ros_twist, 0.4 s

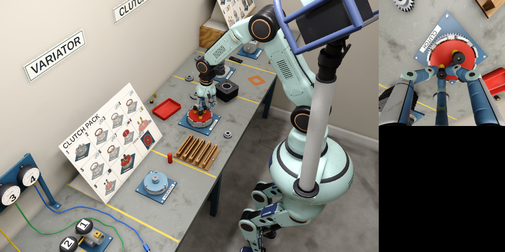R 439 -65 80, 1 -1 -100, 98 18 1, 16, tips 0 -16 146, 13 8 145, -14 7 146. Base. Camera -38 999 1111, 33 -63 -71, -88 -47 0

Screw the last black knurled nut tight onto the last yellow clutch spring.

twist: {linear: {x: 0.000, y: -0.002, z: 0.002}, angular: {x: 0.01, y: -0.03, z: -1.95}}
gripper: {position: 0.001}
thumb: {thumb_x: 0.000, thumb_y: 0.005, thumb_z: -0.002}
index: {index_x: -0.005, index_y: -0.007, index_z: -0.005}
middle: {middle_x: 0.010, middle_y: -0.005, middle_z: -0.007}
cmd_vel: {linear: {x: 0.000, y: 0.000}, angular: {z: 0.000}}
